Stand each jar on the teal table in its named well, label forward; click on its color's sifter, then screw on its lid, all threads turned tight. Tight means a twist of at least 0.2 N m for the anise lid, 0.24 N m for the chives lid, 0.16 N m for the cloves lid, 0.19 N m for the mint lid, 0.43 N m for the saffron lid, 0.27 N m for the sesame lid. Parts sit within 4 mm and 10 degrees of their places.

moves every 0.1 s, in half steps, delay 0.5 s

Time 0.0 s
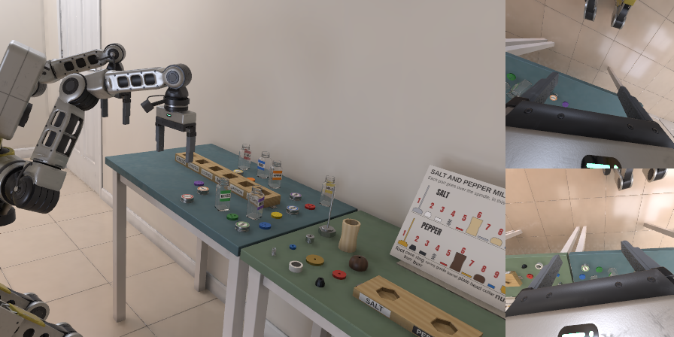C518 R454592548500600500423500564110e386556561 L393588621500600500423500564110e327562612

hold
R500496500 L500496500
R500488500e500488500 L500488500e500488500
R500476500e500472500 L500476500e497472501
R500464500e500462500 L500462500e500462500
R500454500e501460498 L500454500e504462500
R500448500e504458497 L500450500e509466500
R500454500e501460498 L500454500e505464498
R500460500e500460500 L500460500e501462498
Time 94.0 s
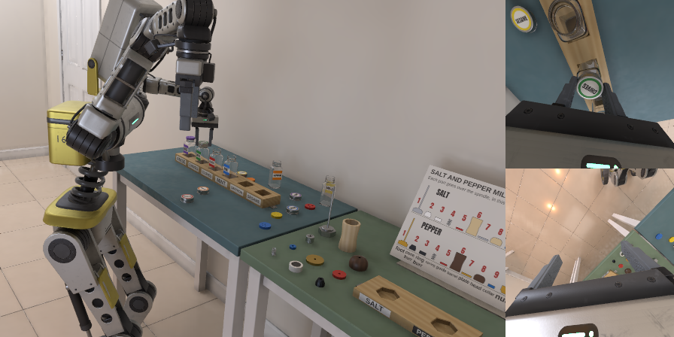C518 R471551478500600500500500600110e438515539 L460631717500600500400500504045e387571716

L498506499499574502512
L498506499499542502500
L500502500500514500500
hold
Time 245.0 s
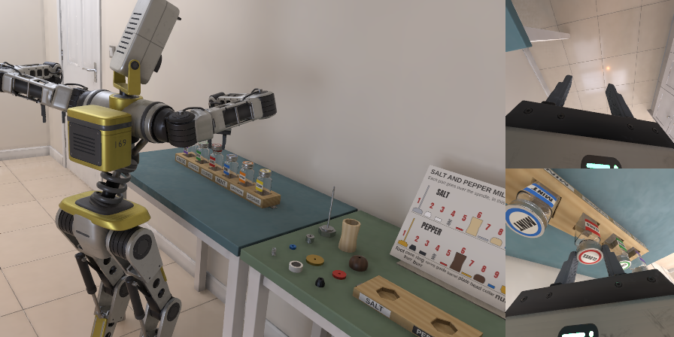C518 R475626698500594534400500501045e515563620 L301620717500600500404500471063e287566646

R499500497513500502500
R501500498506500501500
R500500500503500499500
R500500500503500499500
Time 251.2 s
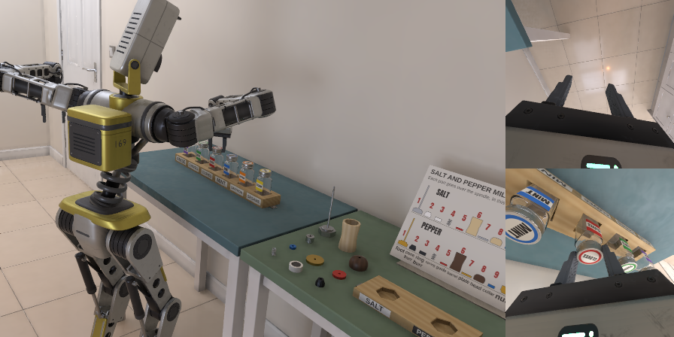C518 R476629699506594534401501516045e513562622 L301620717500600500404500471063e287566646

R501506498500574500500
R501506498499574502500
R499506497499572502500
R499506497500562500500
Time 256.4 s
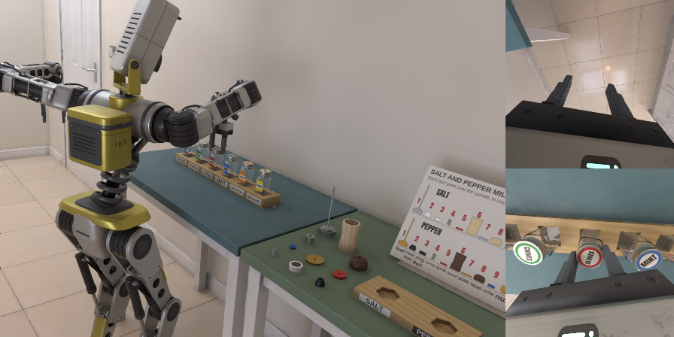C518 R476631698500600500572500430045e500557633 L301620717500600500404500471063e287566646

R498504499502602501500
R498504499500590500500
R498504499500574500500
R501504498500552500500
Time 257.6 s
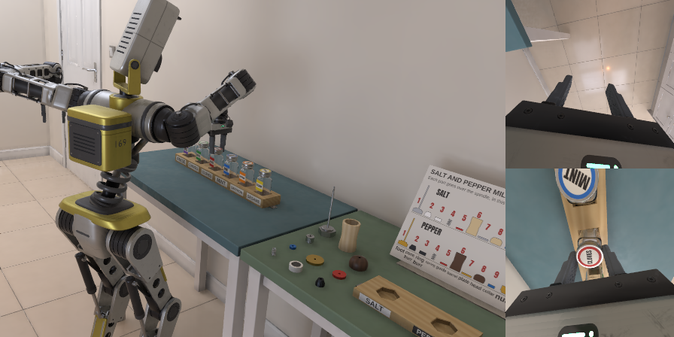C518 R476631698500600500430501429045e495550634 L301620717500600500404500471063e287566646

R499502497500478500500
R500500500
R502500501500498500500
R500498500
R500486500
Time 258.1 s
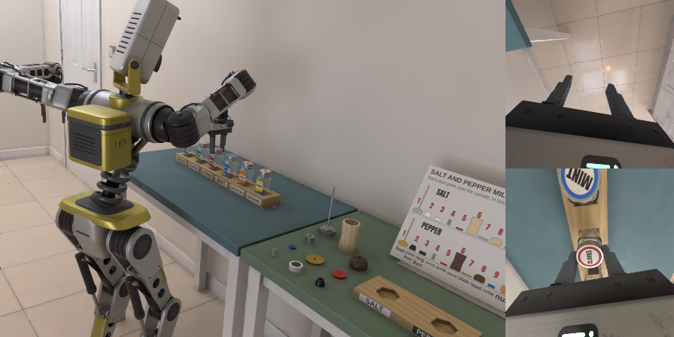C518 R476632698500600500437500423062e495550634 L301620717500600500404500471063e287566646

R498470499500498500500
R488448496500494500500
R473434491500490500500e487460487
R444448478500478500500
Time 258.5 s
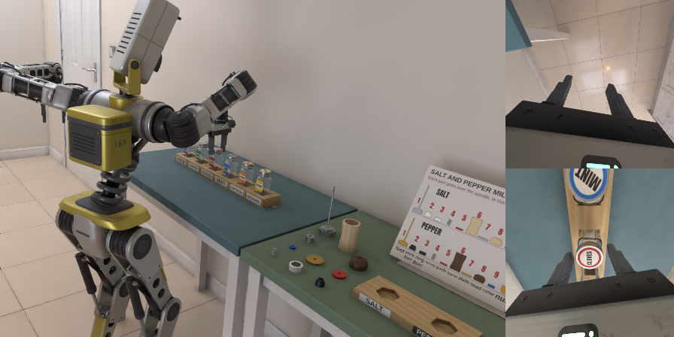C518 R476632698500600500440500420063e496551634 L301620717500600500404500471063e287566646

R415476469500464500500
R398496462500456500500
R393506460500456500500
R402510464499460502500
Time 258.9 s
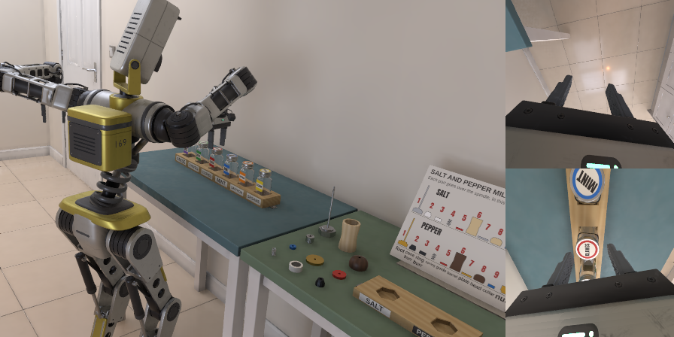C518 R473621697500600501443501418063e494545631 L301620717500600500404500471063e287566646

R419510470497466501500
R444508478500476500500
R466504487500486500500
R485502495499494502500
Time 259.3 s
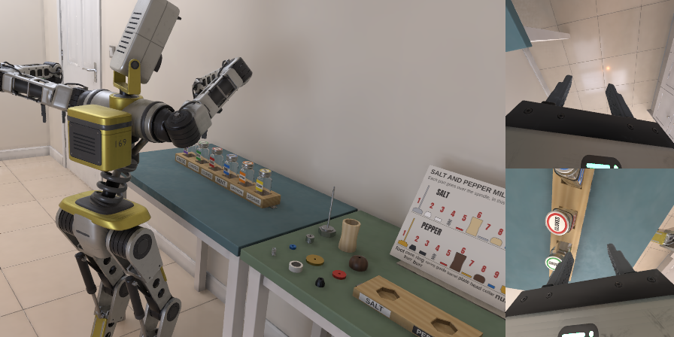C518 R452619689500600501471501404063e489540631 L301620717500600500404500471063e287566646

hold
R500500500500500500500
hold
hold
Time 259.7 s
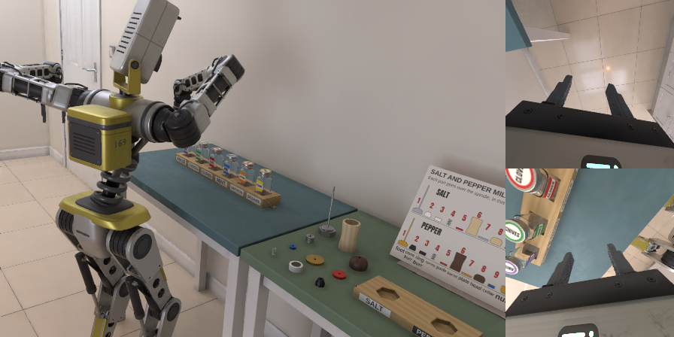C518 R438620684500600500490500401063e483539634 L301620717500600500404500471063e287566646

hold
hold
hold
hold
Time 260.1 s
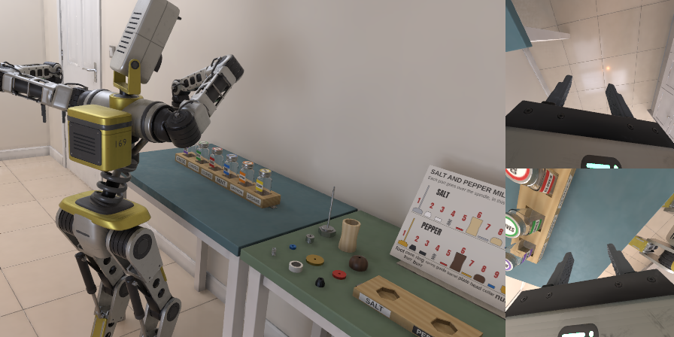C518 R438620684500600500491500400063e483539634 L301620717500600500404500471063e287566646

hold
hold
hold
hold
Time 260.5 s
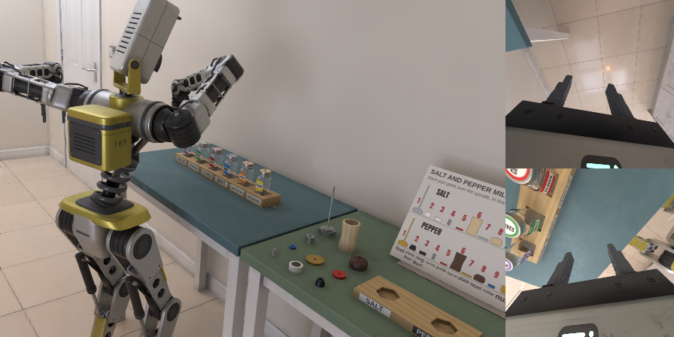C518 R438620684500600500491500400063e483539634 L301620717500600500404500471063e287566646

hold
hold
hold
hold
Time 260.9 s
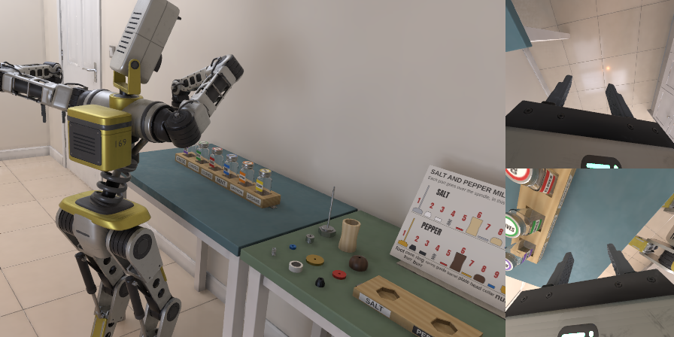C518 R438620684500600500491500400063e483539634 L301620717500600500404500471063e287566646

done
